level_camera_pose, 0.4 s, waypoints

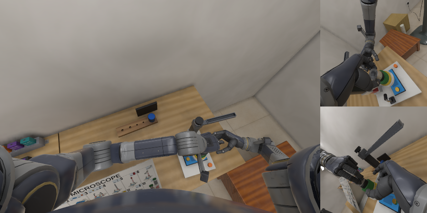R 254 670 172, -89 7 -45, -45 -3 89, 34, tips 15 13 124, 15 80 125, 6 44 74, -10 40 66, -22 39 60. L 195 642 141, 0 100 5, -97 1 -25, 29, tips 16 -23 124, 23 -67 126, 6 -67 125, -10 -43 56, -22 -42 51. Base. Head 0 60. Camera 854, 0 87 49, 100 0 0
R563668293411507455455497589034t500500500i500500500m500500500r500500500l500500500 L549660285500600505403501475029t500500500i500500500m500500500r500500500l500500500 B500500500 E500500

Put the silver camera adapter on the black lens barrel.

R561668292411507455455497589033t500501500r500500501 L548661285500600505403501474013t502470490i498516495m499513494
